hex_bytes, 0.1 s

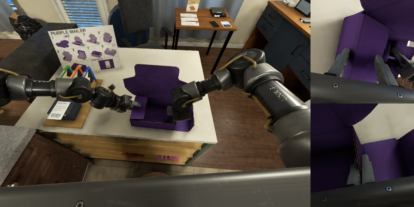R 120 649 406, 4 82 57, 100 0 -6, 3. L -115 586 391, 56 77 30, 82 -57 -6, 52. Base. Camera 681, 0 82 57, 100 0 0

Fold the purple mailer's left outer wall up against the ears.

800800800800800800F6580080080080080080087F800800800
